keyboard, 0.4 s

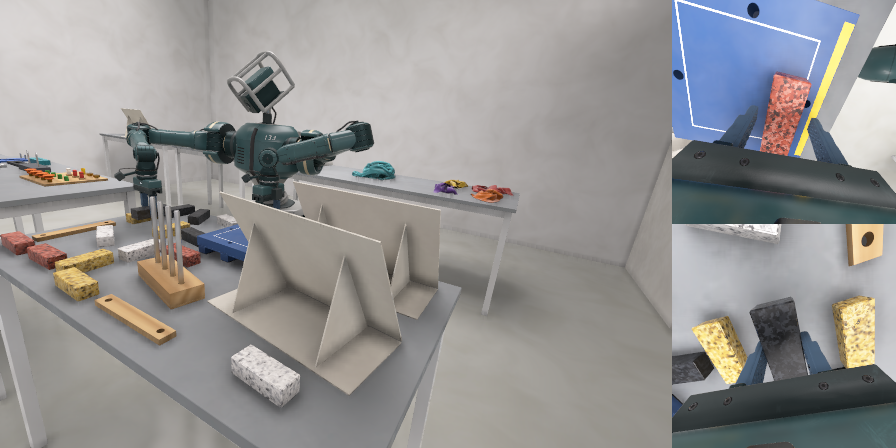R -664 363 1176, -1 100 -1, -83 0 56, 45. L -206 331 1078, 0 100 0, 49 0 87, 70. Base. Camera 432, 2 29 96, 100 -8 0

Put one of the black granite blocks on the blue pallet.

R> d71 r21 s20 q1 x10 L> d23 r26 w6 e3
